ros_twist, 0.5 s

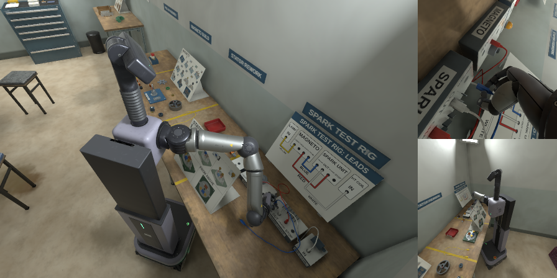R 87 -640 87, 34 -82 -45, 93 36 5, 3, tips 15 27 90, 15 47 92, 6 38 52, -8 37 47. Base. Camera -432 -428 986, 66 19 -73, 30 -95 3

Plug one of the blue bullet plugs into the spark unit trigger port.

twist: {linear: {x: 0.001, y: -0.001, z: -0.004}, angular: {x: 0.01, y: 0.01, z: 0.00}}
gripper: {position: 0.000}
thumb: {thumb_x: 0.000, thumb_y: 0.000, thumb_z: 0.000}
index: {index_x: 0.000, index_y: 0.000, index_z: 0.000}
middle: {middle_x: 0.000, middle_y: 0.000, middle_z: 0.000}
ring: {ring_x: 0.000, ring_y: 0.000, ring_z: 0.000}
cmd_vel: {linear: {x: 0.000, y: 0.000}, angular: {z: 0.000}}
